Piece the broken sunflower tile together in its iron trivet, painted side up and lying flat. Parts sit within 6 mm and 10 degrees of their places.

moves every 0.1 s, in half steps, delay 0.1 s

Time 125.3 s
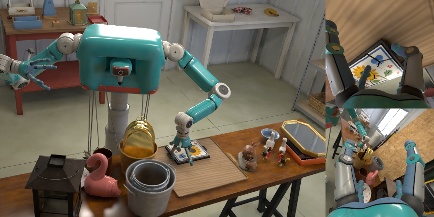C531 R393690623599508485485504401126t500427623i572500623m500572623r428500623e336732687 L555786625507600503415508448073t500544624i596500608m500457624r407500611e598722677

L531466498490490496500
L547462496483486495500
L556464497478482494500
L565464496475480491500
L572464498472478489500
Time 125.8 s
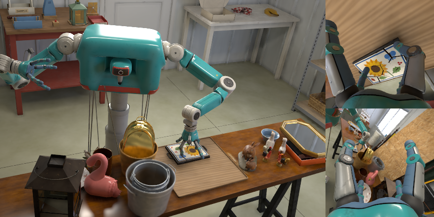C531 R393690623599508485485504401126t500427623i572500623m500572623r428500623e336732687 L566778623512599490423503437081t500547624i596500608m500453623r407500611e604715683

L578460500471476487500
L582456504468476485500
L587452511465476482500
L592448518465474479500
L586446521468474479500
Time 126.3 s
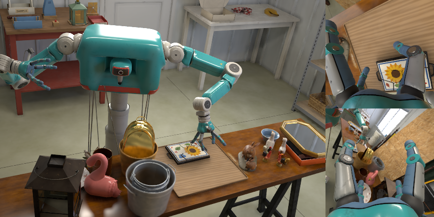C531 R393690623599508485485504401126t500427623i572500623m500572623r428500623e336732687 L589766624530589466439491422081t500547624i596500608m500453623r407500611e613701698

L575448524472478477500
L558458522479484481500
L535472515487488488500
L517484508
L507494504497498497500
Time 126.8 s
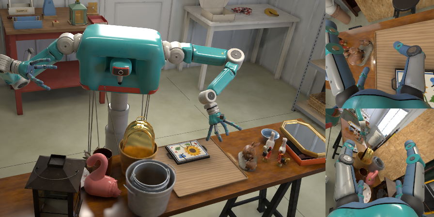C531 R393690623599507485485504401126t500427623i572500623m500572623r428500623e336732687 L605755629549575455450482415081t500547624i596500608m500453623r407500611e615685708

hold
hold
hold
hold
hold
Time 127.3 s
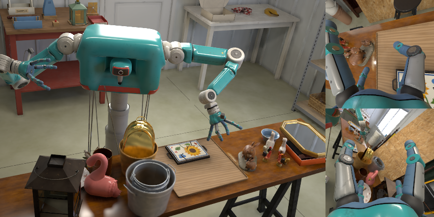C531 R393690623599508485485504401126t500427623i572500623m500572623r428500623e336732687 L606755629550574455450482415081t500547624i596500608m500453623r407500611e615684708

hold
hold
hold
hold
hold
